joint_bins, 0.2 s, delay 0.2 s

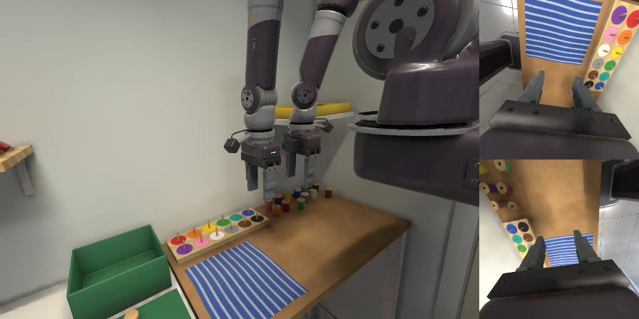R joints -42 37 19 104 -9 18 -39, 353 56 1030, 6 -1 -100, -100 1 -6, 56. L joints 2 15 45 110 4 7 -97, 351 200 1029, 5 -1 -100, 100 -2 5, 56. Torso joints 888. Base. Camera -58 519 1246, 81 -52 -25, -55 -83 -7

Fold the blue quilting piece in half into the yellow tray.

119 154 122 100 138 139 128 152 148 148 130 111 113 125 123 152 128 128 128 128
